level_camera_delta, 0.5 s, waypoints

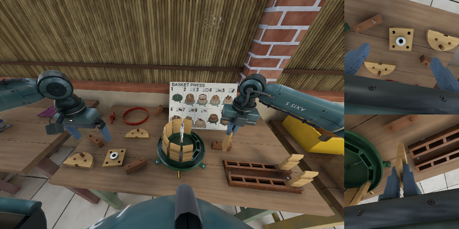R 245 366 322, 0 100 -1, 96 -1 -27, 7. L -297 339 274, 0 100 0, -100 0 9, 110. Base. Camera 575, 0 64 77, 100 0 0

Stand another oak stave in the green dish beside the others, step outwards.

R386509568502417501493 L500500500500500500500 B499500500
